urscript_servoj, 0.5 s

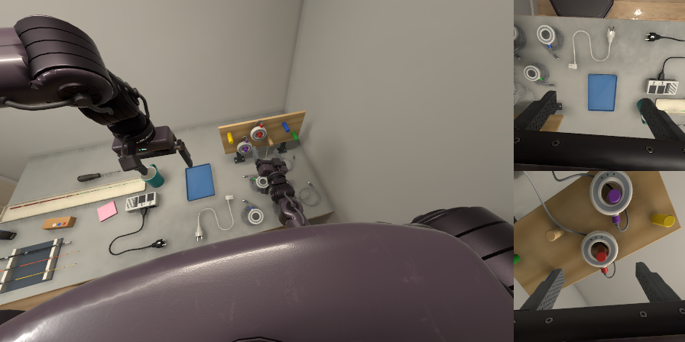R joints -22 -2 -12 101 8 5 20, 533 -137 1060, 99 5 -9, -1 91 42, 93. L joints 130 43 -120 122 -74 23 164, 407 176 1244, 0 0 -100, 0 100 0, 110. Torso joints 945. Camera 119 -13 1639, 49 -10 -87, -21 -98 0
servoj([-0.3760, -0.0325, -0.2132, 1.7676, 0.1476, 0.0901, 0.3543]) # right
rq_move(39) # right
servoj([2.2676, 0.7535, -2.0985, 2.1239, -1.2921, 0.4051, 2.8652]) # left
rq_move(0) # left
set_torso([0.945])

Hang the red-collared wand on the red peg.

servoj([-0.4471, -0.0236, -0.2223, 1.8217, 0.1528, 0.1128, 0.3487]) # right
servoj([2.2667, 0.7522, -2.0991, 2.1221, -1.2917, 0.4047, 2.8644]) # left
